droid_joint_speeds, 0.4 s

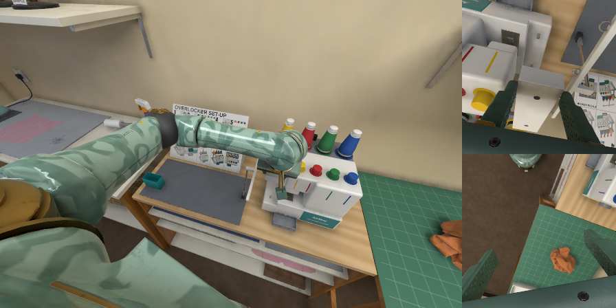R joints 159 55 -119 101 -107 143 -149, 339 -321 659, 1 0 -100, 70 71 0, 110. L joints 74 26 -86 105 82 -110 126, 492 96 285, 44 10 -90, -20 98 1, 54. Torso joints 450. Base. Head 30 45. Camera 104 40 731, 62 35 -70, 50 -87 0

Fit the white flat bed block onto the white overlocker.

[0.00, 0.00, 0.00, 0.00, 0.00, 0.00, 0.00, 0.00, -0.25, -0.09, -0.08, -0.26, -0.41, 0.30, -0.17, 0.60, 0.000, 0.000, 0.000, 0.000, 0.00, 0.00]
